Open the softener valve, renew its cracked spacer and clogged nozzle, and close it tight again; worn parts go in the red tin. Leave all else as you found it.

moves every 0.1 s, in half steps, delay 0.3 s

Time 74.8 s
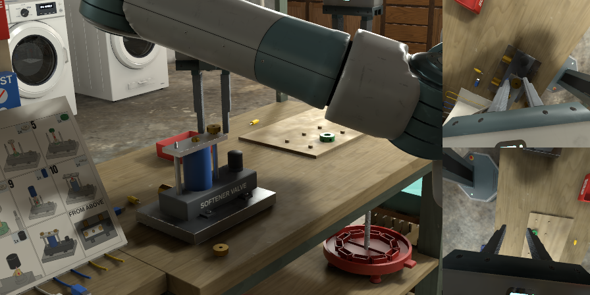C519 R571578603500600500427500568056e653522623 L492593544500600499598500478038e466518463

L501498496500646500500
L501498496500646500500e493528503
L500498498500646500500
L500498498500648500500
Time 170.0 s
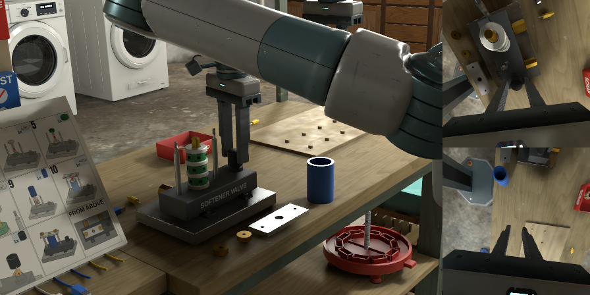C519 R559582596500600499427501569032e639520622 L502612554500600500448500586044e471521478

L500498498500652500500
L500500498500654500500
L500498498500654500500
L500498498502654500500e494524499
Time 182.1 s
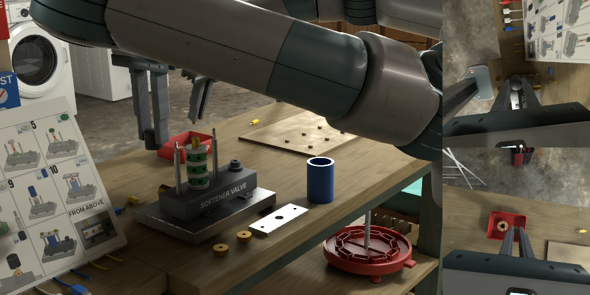C519 R477612634473593526568499573013e580538605 L467583504500600500424500565031e464513419

R504574501499504504500
R504590501500502502500 L502498500
R502580500
R502562498
R502534498
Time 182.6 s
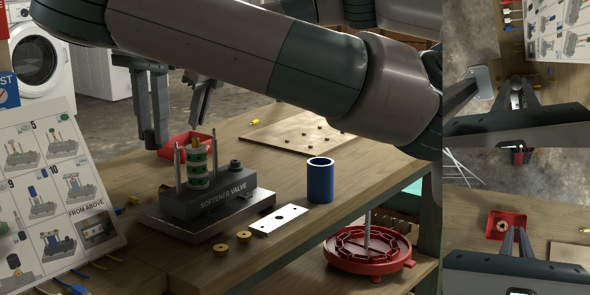C519 R478617634473593526569500573013e580541606 L467583504500600500424500565031e463513419

R504516499500500500512
hold
hold
hold
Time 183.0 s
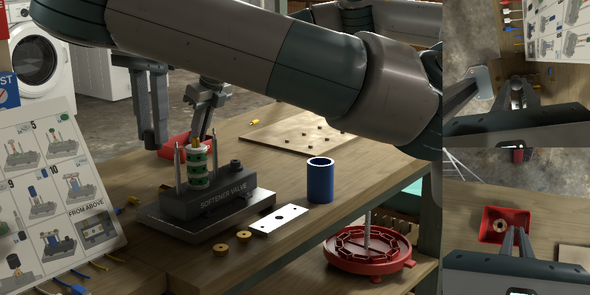C519 R477629634473593526569500572013e579547606 L467583504500600500424500565031e463513419

hold
hold
R502476498
R506454501
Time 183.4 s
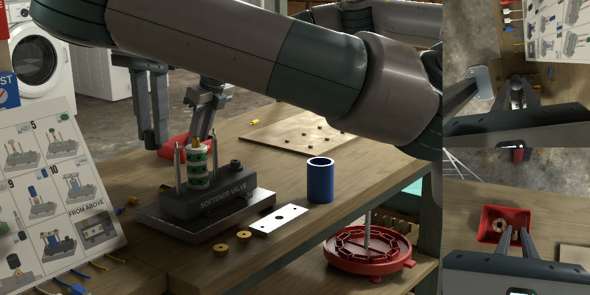C519 R478629634473593526569500572025e579548606 L467583504500600500424500565031e463513418

R521424506498500500500
R542410514
R578426529494500497500
R608452541493500493500
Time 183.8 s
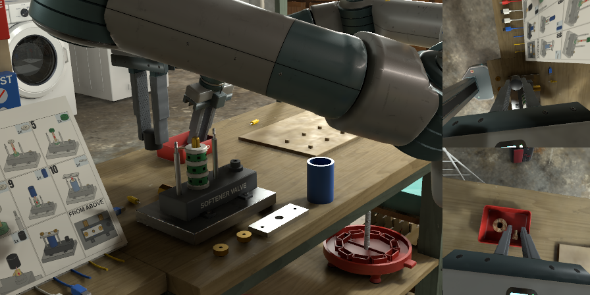C519 R477627634473593526569500572025e579546606 L467583504500600500424500565031e463513418

R631478549491500492500
R641488553492500490500
R645492554492500490500e609486549
R645492554490500490500
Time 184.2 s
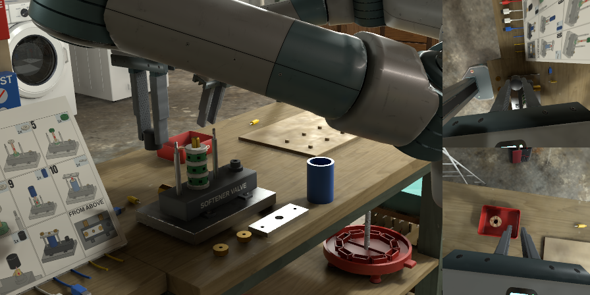C519 R486616637474593524569500572025e588539611 L467583504500600500424500565031e463513419

R645492554490500490500
R645494552490500490500
R645494554492500490500
R645494552492500490509
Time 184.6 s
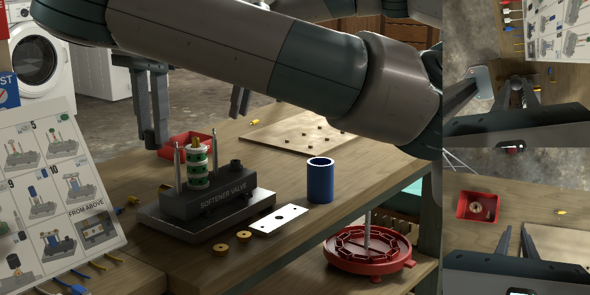C519 R508614645478595520569500572025e606536619 L467583504500600500424500565031e463513419

R645494554492500490500
R645494552490500490500e597500512
R643492551490500490500
R643492551492500490500
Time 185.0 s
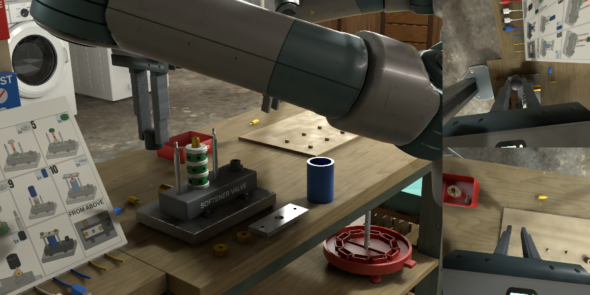C519 R530614654483597516569500572034e625536624 L467583504500600500424500565031e463513419

R643492551492500490500
R645494552492500488500
R645492554492500488500
R643492553492500490500
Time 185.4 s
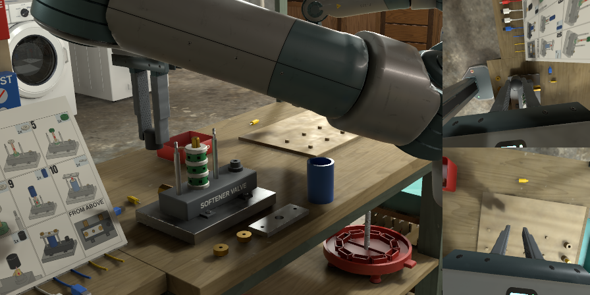C519 R552613662487599511569501572034e641536626 L467583504500600500424500565031e463513419

R643492553492500490500
R643492551492500490500e560504493
R641496551492502490500
R632502547492500490500
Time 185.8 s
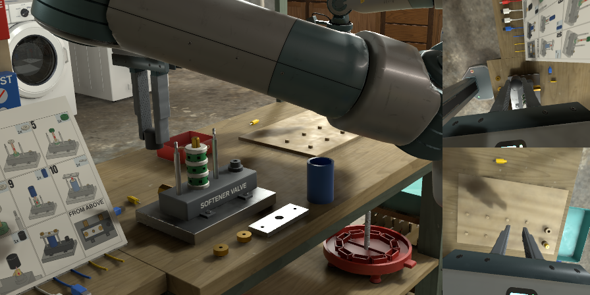C519 R574612670493600506569500573034e655537626 L467583504500600500424500565031e463513419

R602518533
R563532520497500495500
R531530508
hold
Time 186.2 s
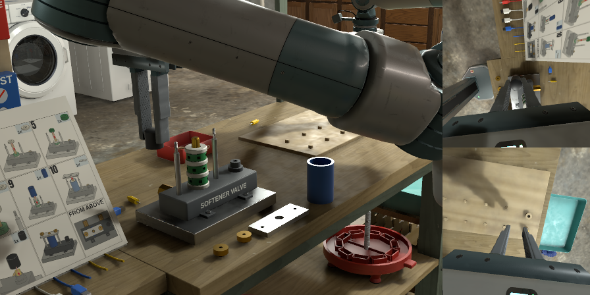C519 R596612678497600502569501572034e665538624 L467583504500600500424500565031e463513419

R504506499500500498500
hold
hold
hold
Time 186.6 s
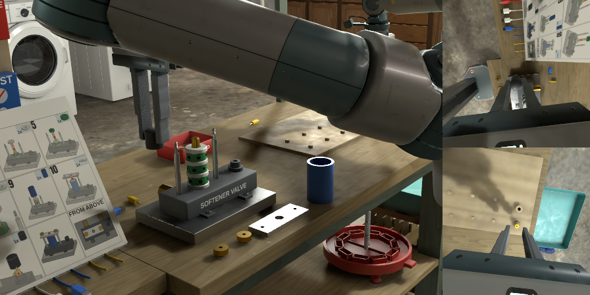C519 R604616681499600500569501572034e668541624 L467583504500600500424500565031e463513419

hold
hold
R499496496
R497496495
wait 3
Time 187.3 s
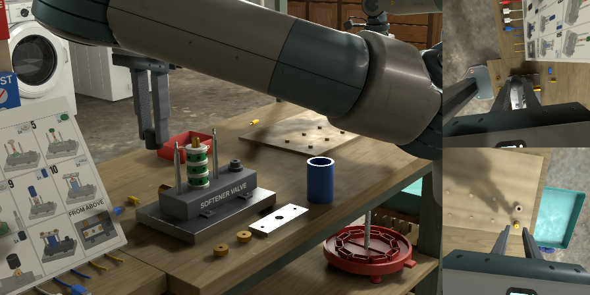C519 R604616681500600500569500572034e668541624 L467583504500600500424500565031e463513419

hold
R502512498
R502528498
R502546498
R502556500
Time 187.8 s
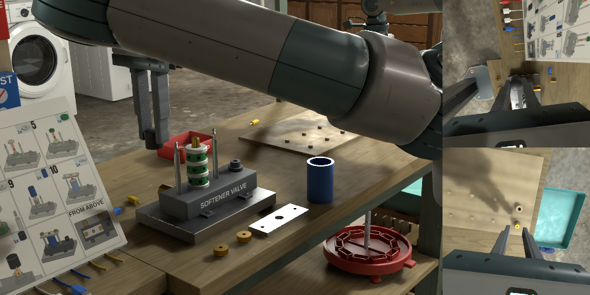C519 R604616681500600500569500572034e667541624 L467583504500600500424500565031e463513419

R502550498
R502538498
R502522498
hold
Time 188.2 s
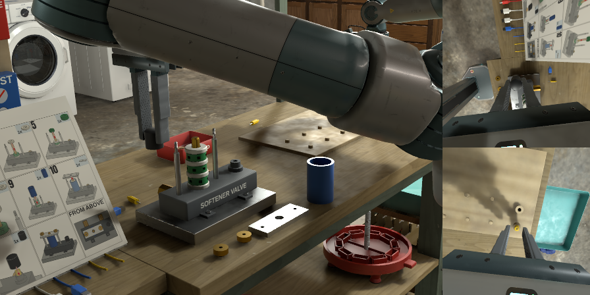C519 R604623681500600500569500572034e667543624 L467583504500600500424500565031e463513419

R500502498
R500498498500500500466
hold
hold
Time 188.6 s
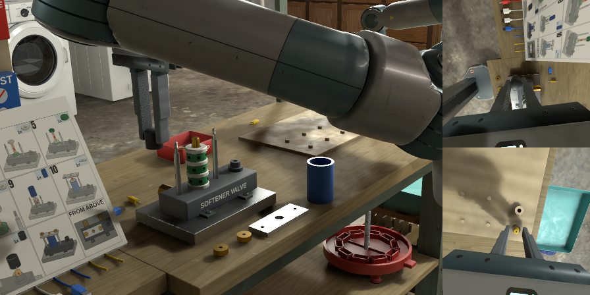C519 R604628681500600500569500572034e667545625 L467583504500600500424500565031e463513419

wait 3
R501476496
R497452493
R482428474500492500500e496466497
R463420448500484500500e496464497
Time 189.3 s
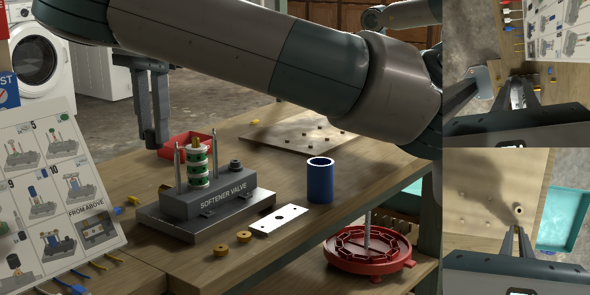C519 R604628682500600500569500572013e667545625 L467583504500600500424500565031e463513419

R438430419500472498500e488464498
R422448398500464498500
R410464383500460500500
R407472379498458500500
